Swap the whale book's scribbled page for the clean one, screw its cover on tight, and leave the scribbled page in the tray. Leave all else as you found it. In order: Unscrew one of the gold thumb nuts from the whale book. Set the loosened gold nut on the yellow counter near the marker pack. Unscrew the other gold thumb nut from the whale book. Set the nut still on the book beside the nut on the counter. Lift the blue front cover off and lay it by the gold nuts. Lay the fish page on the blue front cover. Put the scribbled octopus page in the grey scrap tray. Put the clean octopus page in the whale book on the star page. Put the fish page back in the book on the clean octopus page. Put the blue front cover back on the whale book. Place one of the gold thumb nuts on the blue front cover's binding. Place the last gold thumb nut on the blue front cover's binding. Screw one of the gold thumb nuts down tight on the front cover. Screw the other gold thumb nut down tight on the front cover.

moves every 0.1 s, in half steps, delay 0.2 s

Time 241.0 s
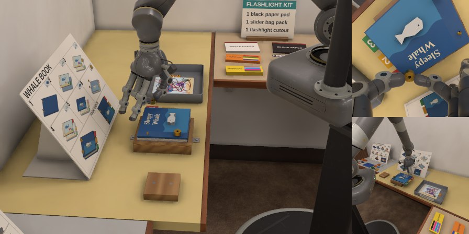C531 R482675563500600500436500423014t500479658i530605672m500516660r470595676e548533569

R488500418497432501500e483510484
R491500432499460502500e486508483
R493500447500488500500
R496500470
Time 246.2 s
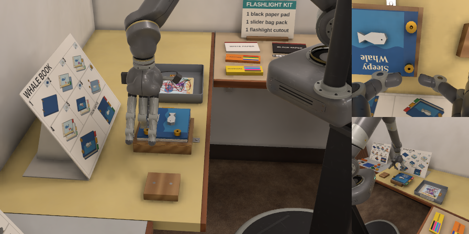C531 R481673534500600500493500400028t500473658i530619662m500524660r470624657e545533560

Rt500498503i500501499m500503503r500499501
R500500500t500488512i500493506m500516513r500491507
Rt500461521i500480514m500540520r500479515
Rt500448517i500476516m500551515r500475516
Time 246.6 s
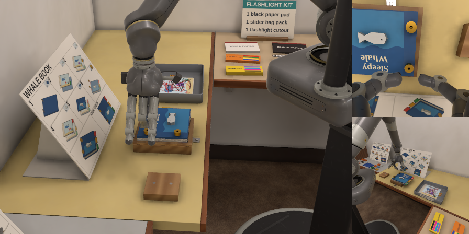C531 R481673534500600500493500400031t500472659i530623658m500526662r470624658e545533560

Rt500449507i500480512m500544506r500475514
Rt500468499i500484508m500525499
Rt500483497m500513498
Rt500493498m500508498
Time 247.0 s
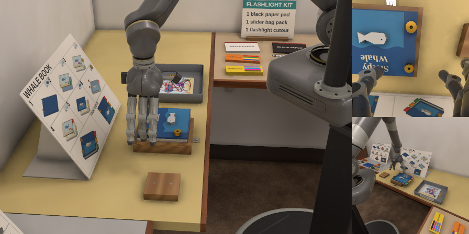C531 R481673534500600500493500400139t500418679i530599675m500580680r470596676e545533560

hold
R500500500500480500500t500507499i500491500m500492499r500491500
R499500502500442500500t500512500i500487500m500489500r500487500
R498500504500416500500t500510499m500489499
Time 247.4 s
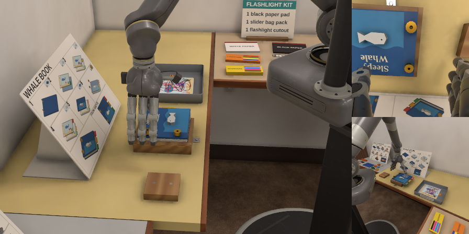C531 R481673534500600500493500400152t500408676i530591678m500590678r470591678e545533560

R500498504500410500500t500508499i500490499m500490499r500490499
R499500502500410500500t500507499i500490499m500489499r500489499
R499500502500410500500t500507500i500489500m500488500r500488500
R499500502500430500500t500507499i500488500m500487500r500488500
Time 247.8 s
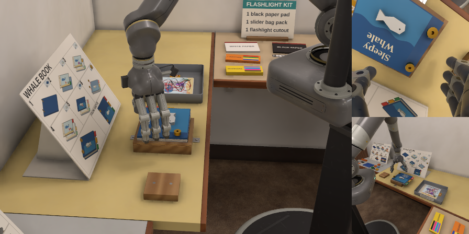C531 R481673534500600500548500412133t500420676i530577678m500576678r470577678e545535565

R502500501500468500500t500507499i500488500m500487500r500487500
Rt500508500i500488500m500487500r500488500
Rt500509500i500488500m500487500r500488500
Rt500510500i500488500m500487500r500487500
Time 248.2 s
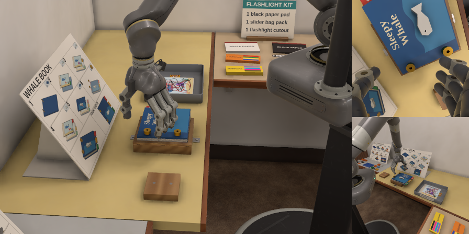C531 R481673535500600500584500446109t500428676i530562678m500560678r470562678e544537570

Rt500510500i500488500m500488500r500488500
Rt500511500i500488500m500488500r500488500
Rt500511500i500488500m500488500r500488500
Rt500511500i500488500m500488500r500488500
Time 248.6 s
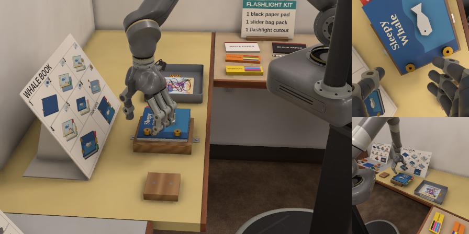C531 R481673535500600500584500445084t500438676i530548678m500545678r470547678e544537570

Rt500511500i500488500m500488500r500488500
Rt500512500i500488500m500490500r500488500
Rt500512500i500495500m500495500r500495500
Rt500512500i500495500m500497500r500495500
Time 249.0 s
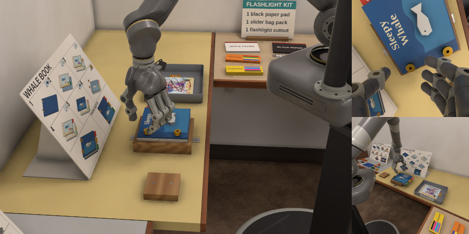C531 R481673535500600500584500445055t500451676i530532678m500529678r470531678e544537570

Rt500512500i500497500r500498500
Rt500512500i500497500
Rt500503499i500498500m500498500r500498500
Rt500501500m500499500r500499500
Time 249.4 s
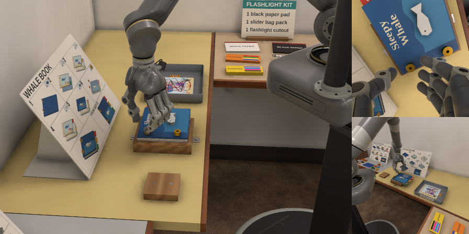C531 R481673535500600500584500445039t500463676i530526678m500525678r470525678e544537570

Rt500503499i500499500
Rt500511498i500495499m500496499r500496499
Rt500504500i500499500m500501500r500501500
Rt500502500i500499500m500499500r500499500
R500504500t500499501i500502501m500502501r500502501
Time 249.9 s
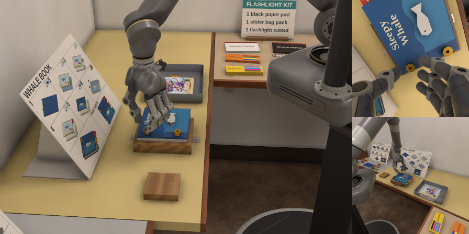C531 R481673535500600500584500445029t500471675i530524678m500524678r470524678e544537570

R501518498i500502500
R501528498r500501500
R501526498
R502518501
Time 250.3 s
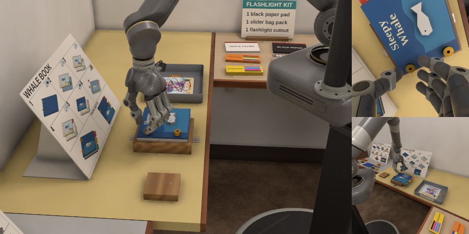C531 R481675534500600500584500445028t500473676i530524678m500524678r470524678e543539570

R502508501
hold
hold
Rt500505500i500495500m500494500r500495500
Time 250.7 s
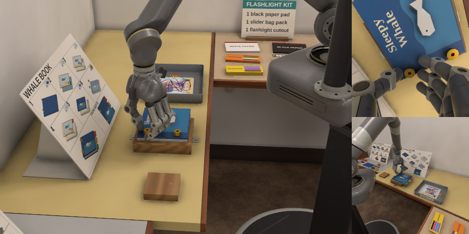C531 R481679534500600500584500445028t500473676i530524678m500524678r470524678e541540570

hold
Rt500505500m500494500
Rt500502500i500499500m500499500r500499500
Rt500502499m500499499
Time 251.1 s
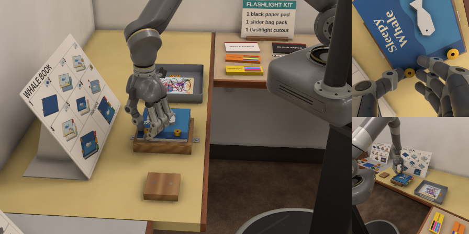C531 R481679534500600500584500445019t500477676i530520678m500519679r470520678e541540570

Rt500506498i500498499m500497498r500498499
hold
Rt500504499
Ri500499500
hold
Rt500504498r500499500
Rm500496499
hold
R500500500500512500500t500505499i500499500
R500500500500554500500
R501498498500592500500
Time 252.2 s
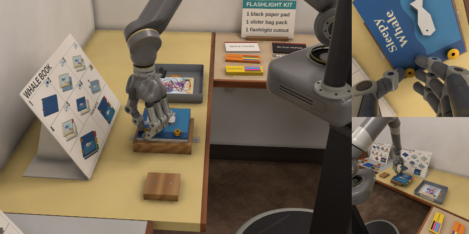C531 R481679534500600500583500444017t500478675i530518677m500519678r470517677e541540570

R501498498500606500500t500505498r500499500
R501500498500608500500t500507498i500499500m500495499
R501500498500610500500r500498500
R501500498500612500500t500508498i500498500m500495499
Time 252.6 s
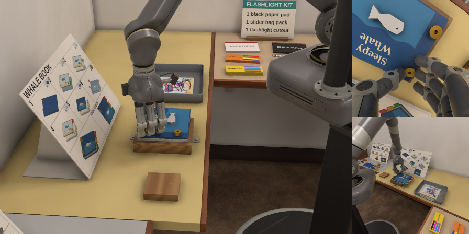C531 R480679534500600500518500402016t500479675i530517677m500518678r470517677e542537562

R501500498500614500500r500498500
R499500497500614500500t500508497
R499502497499612502500i500499500m500494499e503492453
R499502497499612502500t500507498
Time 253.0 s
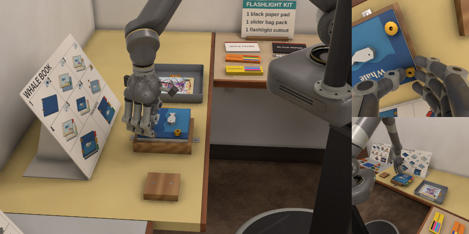C531 R480678535500600500444500417015t500479676i530515677m500518678r470515677e542535556

R499500497500612500500t500506498m500495499
R497500497500612500500
R499502497500614500500t500505498i500501500r500501500
R498502499499614502500
